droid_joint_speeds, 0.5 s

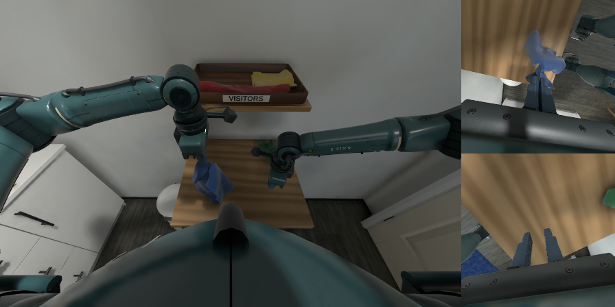R joints 90 39 -116 111 -106 64 3, 412 -153 100, 9 0 -100, 96 -28 8, 23. L joints 86 32 -80 116 89 -96 -7, 384 78 263, 3 -4 -100, -100 0 -3, 2. Torso joints 430. Base. Head 0 48. Camera 108 0 596, 67 0 -74, 0 -100 0

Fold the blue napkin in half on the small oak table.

[0.00, 0.00, 0.00, 0.00, 0.00, 0.00, 0.00, 0.79, -0.22, 0.42, -0.05, 0.12, -0.14, 0.33, -0.30, 0.97, -0.001, 0.000, 0.000, 0.000, 0.00, 0.00]
